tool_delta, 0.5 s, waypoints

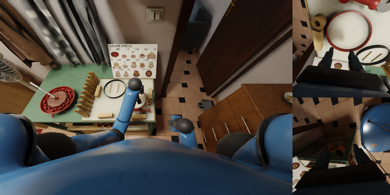R 179 703 190, -6 94 34, -8 33 -94, 74. L -67 637 400, -3 94 35, -100 -1 -5, 48. Base. Head 0 61. Camera 760, 0 87 49, 100 0 0

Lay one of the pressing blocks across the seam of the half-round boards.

R500500500 L513402531505502511500
